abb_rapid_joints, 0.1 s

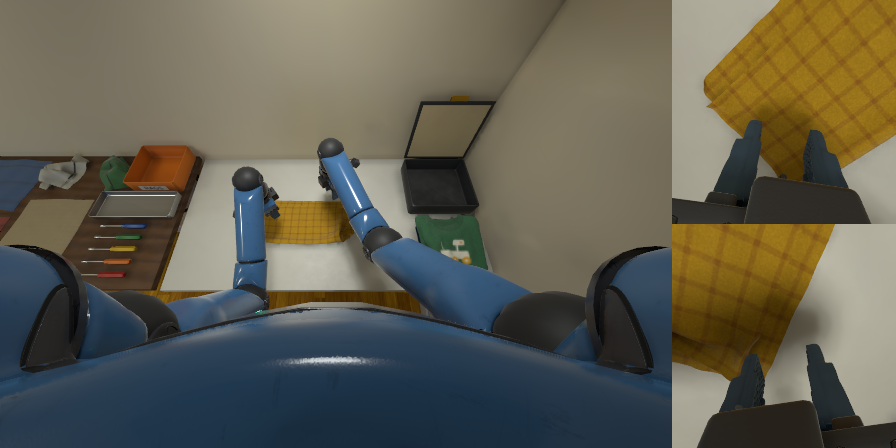R joints -25 35 66 -2 -99 -98, 598 16 81, 5 -1 -100, 84 54 4, 38. L joints 3 9 108 2 -108 -56, 507 232 92, 16 -2 -99, -79 -60 -12, 37. Torso joints 670. Base. Head 0 63. Camera 93 0 796, 45 0 -89, 0 -100 0
T_ROB_R: MoveAbsJ [-24.7,35.0,66.3,-1.8,-98.7,-98.0], vmax, fine, tool0;
T_ROB_R: g_MoveTo 37.9;
T_ROB_L: MoveAbsJ [3.2,8.7,108.2,2.0,-107.6,-56.0], vmax, fine, tool0;
T_ROB_L: g_MoveTo 37.5;
Set_torso [670.0];
Set_base [0.0,0.0,0.0];
Set_head [0.1,62.9];

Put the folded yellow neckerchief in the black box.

T_ROB_R: MoveAbsJ [-25.7,34.8,66.7,-2.2,-97.4,-102.1], vmax, fine, tool0;
T_ROB_L: MoveAbsJ [1.7,6.2,111.3,1.3,-106.5,-49.2], vmax, fine, tool0;
Set_base [0.0,-0.1,0.0];
